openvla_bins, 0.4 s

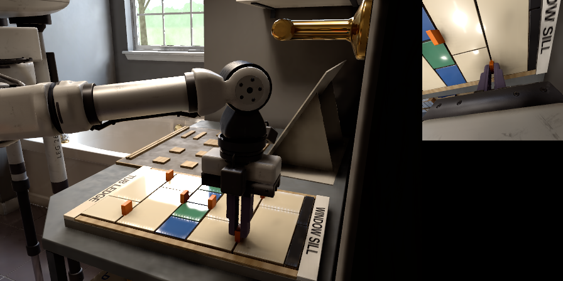R 45 138 523, 0 95 30, 92 12 -37, 8. Base. Camera 339, 0 -95 -30

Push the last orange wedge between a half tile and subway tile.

128 127 128 127 128 129 46 128 128 128
